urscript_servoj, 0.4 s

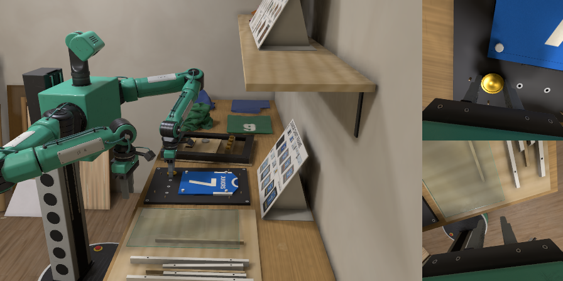R joints 81 88 -68 125 97 -100 38, 405 -443 200, 0 1 -100, -1 -100 -1, 30. L joints 97 28 -116 126 81 -68 108, 398 78 24, 0 0 -100, 15 -99 0, 42. Torso joints 599. Base. Camera 884 -1543 831, -17 92 -36, 98 18 -1
servoj([1.4064, 1.5326, -1.1899, 2.1807, 1.6969, -1.7509, 0.6679]) # right
rq_move(184) # right
servoj([1.6938, 0.4831, -2.0283, 2.2069, 1.4147, -1.1838, 1.8804]) # left
rq_move(157) # left
set_torso([0.599])
set_base([0.000, 0.000, 0.0000])

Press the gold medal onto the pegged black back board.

servoj([1.4067, 1.5352, -1.1897, 2.1834, 1.6973, -1.7497, 0.6680]) # right
servoj([1.6979, 0.4816, -2.0325, 2.2097, 1.4165, -1.1823, 1.8839]) # left
rq_move(122) # left
set_torso([0.600])
set_base([0.000, 0.000, 0.0001])
